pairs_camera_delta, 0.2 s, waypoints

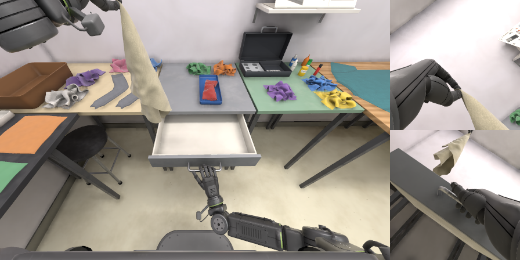R 31 190 626, -27 -41 87, -11 -89 -45, 0, tips 54 80 67, 20 68 88, 4 70 93, -11 66 89, -27 58 76. L -169 -279 299, 19 -28 94, -12 95 30, 0, tips 12 -35 103, 14 -43 104, 5 -38 52, -9 -36 47, -18 -35 43. Base. Head 0 49. Camera 1268, 0 -66 -75

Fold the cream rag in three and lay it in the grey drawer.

R: position x=-1 y=+13 z=-10 rotation rx=+0.9 ry=+0.4 rz=+0.7 thumb thumb_x=+0 thumb_y=+1 thumb_z=+0 index index_x=+0 index_y=+0 index_z=+0 middle middle_x=+0 middle_y=+0 middle_z=+0 ring ring_x=+0 ring_y=+0 ring_z=+0 little little_x=+2 little_y=-4 little_z=-1 | L: position x=+0 y=+0 z=-1 thumb thumb_x=+2 thumb_y=-9 thumb_z=-4 index index_x=+2 index_y=+8 index_z=-3 ring ring_x=+0 ring_y=+0 ring_z=+0 little little_x=+1 little_y=+1 little_z=+1 | base forward=+0 left=+0 turn_left=+0.0
